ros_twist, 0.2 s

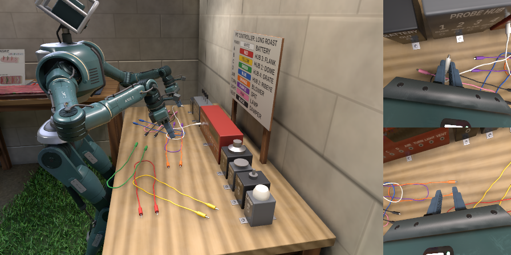R 447 -317 142, 41 1 -91, 1 -100 0, 26. L 541 208 86, 38 -16 -91, -37 -93 1, 10. Base. Camera 369 -1261 579, 15 90 -40, 99 -16 1

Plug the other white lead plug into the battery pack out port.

right_twist: {linear: {x: 0.000, y: 0.000, z: 0.000}, angular: {x: 0.00, y: 0.00, z: 0.00}}
right_gripper: {position: 0.026}
left_twist: {linear: {x: 0.041, y: 0.192, z: -0.023}, angular: {x: 0.00, y: 0.00, z: 1.03}}
left_gripper: {position: 0.000}
cmd_vel: {linear: {x: 0.000, y: 0.000}, angular: {z: 0.00}}
